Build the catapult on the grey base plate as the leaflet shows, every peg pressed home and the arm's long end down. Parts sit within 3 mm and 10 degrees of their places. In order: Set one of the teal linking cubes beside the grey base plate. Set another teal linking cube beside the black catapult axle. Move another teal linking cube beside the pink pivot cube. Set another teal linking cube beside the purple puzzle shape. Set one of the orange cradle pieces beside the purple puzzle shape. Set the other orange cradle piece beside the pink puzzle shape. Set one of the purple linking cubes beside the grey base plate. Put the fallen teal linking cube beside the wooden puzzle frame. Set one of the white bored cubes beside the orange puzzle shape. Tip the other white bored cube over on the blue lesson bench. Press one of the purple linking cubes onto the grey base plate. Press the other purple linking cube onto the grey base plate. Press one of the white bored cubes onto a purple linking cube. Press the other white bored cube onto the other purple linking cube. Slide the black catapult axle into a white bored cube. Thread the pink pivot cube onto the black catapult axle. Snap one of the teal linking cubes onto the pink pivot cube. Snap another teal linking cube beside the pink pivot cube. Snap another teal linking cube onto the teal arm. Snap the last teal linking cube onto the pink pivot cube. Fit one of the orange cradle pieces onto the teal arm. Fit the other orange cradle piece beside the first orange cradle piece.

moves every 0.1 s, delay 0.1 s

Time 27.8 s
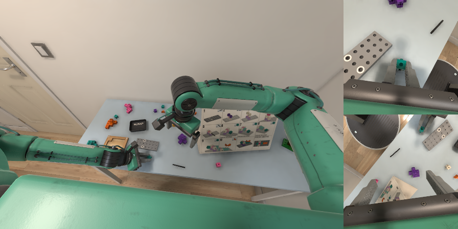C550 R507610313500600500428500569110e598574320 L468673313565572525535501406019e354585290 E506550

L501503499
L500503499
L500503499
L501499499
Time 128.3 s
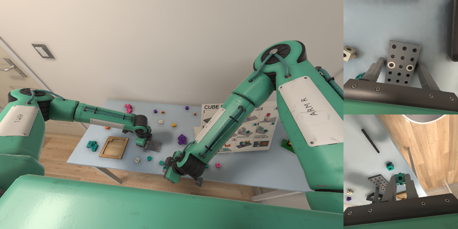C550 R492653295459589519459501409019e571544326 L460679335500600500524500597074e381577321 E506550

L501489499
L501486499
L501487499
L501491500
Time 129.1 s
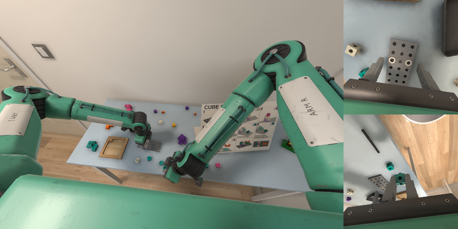C550 R492654295459589519459501409019e570544326 L460673335500600500524500597074e379574321 E506550

R504507511491524507500
R504507512489529509500
R504506511489531510500
R503506511489532510500
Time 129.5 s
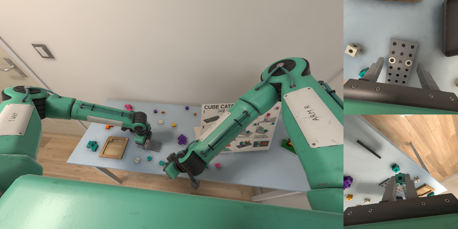C550 R493657300458588522432485428019e583557325 L460673335500600500524500597074e379574321 E506550

R503506511488532510500
R503505510487532511500
R503504509487532512500
R503504509488531512500
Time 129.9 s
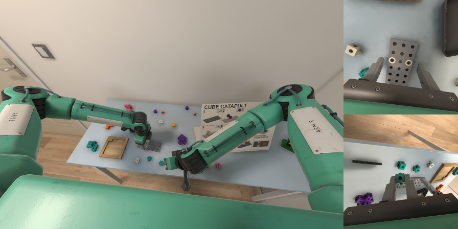C550 R494659305456586527411463473019e597574320 L460673335500600500524500597074e379574321 E506550

R503505508488530513500
R503505508488531513500
R502504508487531513500
R502504508487530514500
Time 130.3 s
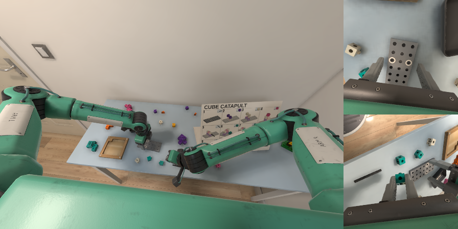C550 R495662309454583532419446523019e607592310 L460673335500600500524500597074e379574321 E506550

R502504509487530515500
R503504509487530515500
R503504508486529515500e509526475
R503504508486528515500e507524475
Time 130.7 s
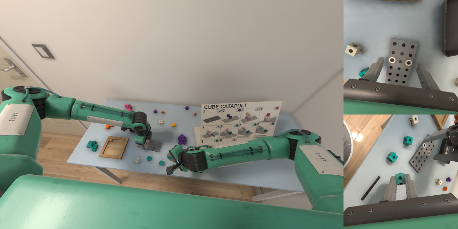C550 R496664313453580537453441565019e613606298 L460673335500600500524500597074e379574321 E506550

R503505509486529516500e506525473
R503505509486529517500
R503505509486528517500
R503505509487526516500
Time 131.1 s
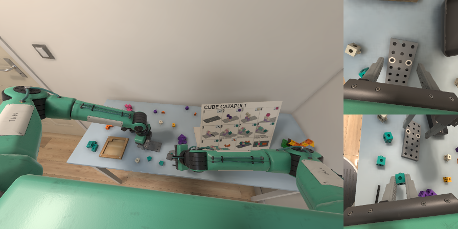C550 R497666316451577541494450587019e616617286 L460673335500600500524500597074e379574321 E506550

R503505509487525515500
R502504508488523515500 L500499499
R502504508489521514500
R503505508490519513500
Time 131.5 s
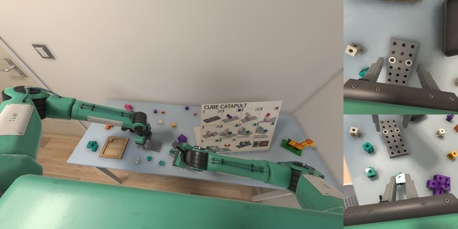C550 R498669321450574545543476587019e616627275 L460673335500600500524500597074e379574321 E506550

R503505509491516512500
R503506509493514510500e498508489
R502511506495509506500
R501515502498504503500
